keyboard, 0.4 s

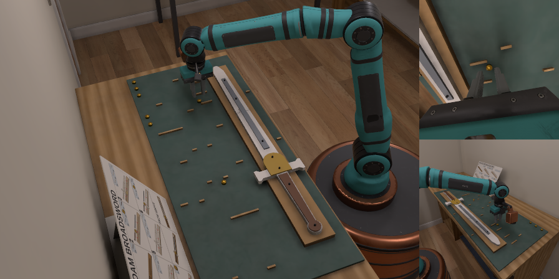R -102 1112 1379, 0 100 0, -94 0 -33, 25. Base. Camera 1167, -4 70 71, 100 5 0

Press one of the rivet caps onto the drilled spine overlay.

> f23
